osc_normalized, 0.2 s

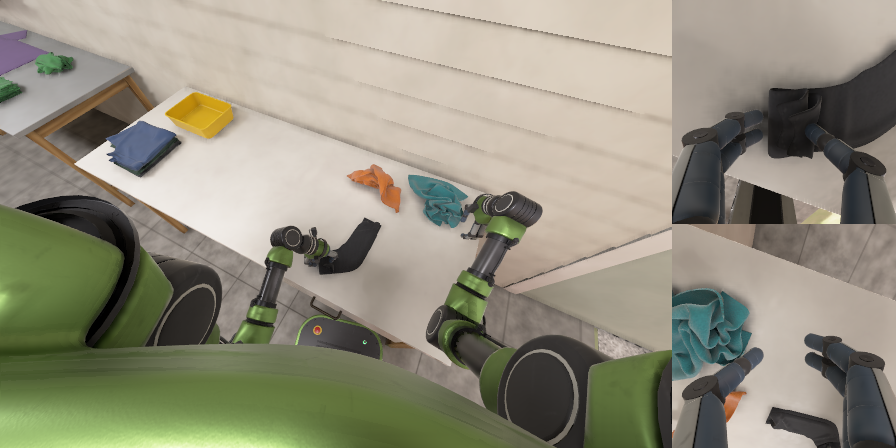R 560 -349 946, 0 0 -100, -99 -15 0, 45, tips 0 -32 145, 12 31 147, -12 31 147. L 365 130 825, 3 -11 -99, 30 -95 12, 46, tips 0 32 146, 12 -31 147, -12 -31 146. Base. Camera 96 14 1645, 47 11 -88, 22 -97 0

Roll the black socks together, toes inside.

[0.000, 0.000, 0.000, 0.000, 0.000, 0.000, 0.28, 0.000, 0.000, 0.000, 0.000, 0.000, 0.000, 0.000, 0.000, 0.000, 0.004, 0.005, -0.013, 0.000, 0.000, 0.000, 0.27, 0.000, 0.000, 0.000, 0.000, 0.000, 0.000, 0.000, 0.000, 0.000, 0.000, 0.000, 0.000]
